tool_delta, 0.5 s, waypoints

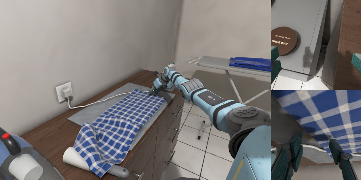R 135 467 958, -32 80 51, -83 2 -56, 50. L -320 382 76, -65 73 21, 31 0 95, 120. Camera 512, 1 43 90, 100 -2 0

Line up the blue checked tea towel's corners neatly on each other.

R509500512 L500500500
